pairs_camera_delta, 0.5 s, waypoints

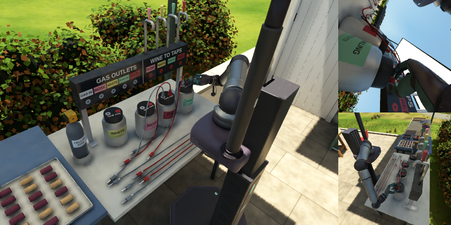R 138 -220 1521, -94 -24 23, -30 31 -90, 24, tips 15 27 124, 24 66 125, 6 66 125, -10 40 66, -21 39 59. Base. Camera 993, 5 -78 -62

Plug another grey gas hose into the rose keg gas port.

position x=+34 y=+7 z=-18 rotation rx=+2.2 ry=+0.3 rz=-0.1 grip=-24 thumb thumb_x=+2 thumb_y=+24 thumb_z=-8 index index_x=-2 index_y=-11 index_z=-4 middle middle_x=+0 middle_y=-12 middle_z=-5 ring ring_x=+0 ring_y=+0 ring_z=-3 little little_x=+1 little_y=+0 little_z=-3 | base forward=+0 left=+0 turn_left=+0.0
